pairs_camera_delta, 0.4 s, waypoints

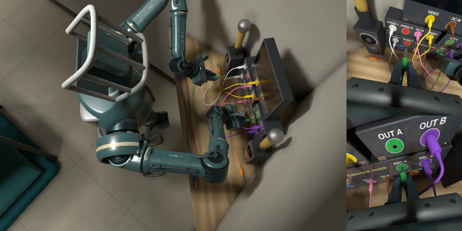R 339 23 1132, 78 14 61, 12 92 -36, 13. L 186 -179 1095, 79 13 60, 12 93 -35, 13. Base. Camera 1981, -5 -35 -94

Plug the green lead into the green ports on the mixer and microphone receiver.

R: position x=+12 y=-2 z=+0 rotation rx=+0.0 ry=+0.2 rz=+0.0 grip=-13 | L: position x=+0 y=+0 z=+0 grip=-13 | base forward=+0 left=+0 turn_left=+0.0
